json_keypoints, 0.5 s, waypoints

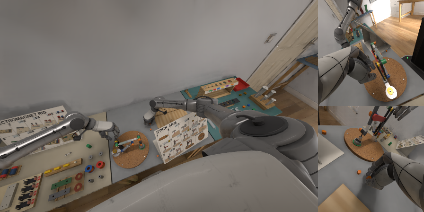R 559 -140 44, 0 0 -100, -17 99 0, 7, tips 16 38 134, 26 60 135, 7 61 135, -11 44 64. L 468 130 214, -21 1 -98, 6 100 0, 11, tips 16 -37 134, 25 -64 136, 7 -64 135, -11 -65 131. Base. Head -24 52. Camera 125 -30 857, 56 -25 -79, -41 -91 0
{"right": {"points": [558.7, -140.5, 164.3, 560.8, -153.6, 44.3, 556.3, -127.3, 44.4], "thumb": [16.4, 37.6, 134.3], "index": [26.0, 60.3, 135.4], "middle": [7.2, 60.7, 134.8], "ring": [-10.6, 43.9, 64.2]}, "left": {"points": [492.8, 128.6, 331.2, 468.5, 145.2, 213.9, 466.6, 114.5, 213.9], "thumb": [16.3, -37.2, 134.3], "index": [24.9, -64.1, 135.7], "middle": [6.7, -64.1, 135.3], "ring": [-11.2, -64.8, 131.4]}, "base": [0.0, 0.0, 0.000], "head": [-0.420, 0.908]}

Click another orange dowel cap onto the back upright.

{"right": {"points": [549.9, -133.1, 197.8, 560.0, -144.3, 78.3, 556.3, -124.6, 77.8], "thumb": [17.4, 47.6, 131.3], "index": [25.0, 55.4, 133.4], "middle": [6.8, 57.1, 133.2], "ring": [-10.6, 45.7, 60.3]}, "left": {"points": [492.6, 128.5, 331.4, 468.4, 145.3, 214.0, 466.4, 114.3, 214.1], "thumb": [16.7, -37.1, 134.3], "index": [24.9, -64.0, 135.7], "middle": [6.9, -64.2, 135.0], "ring": [-11.2, -65.2, 131.4]}, "base": [0.1, -0.1, 0.000]}
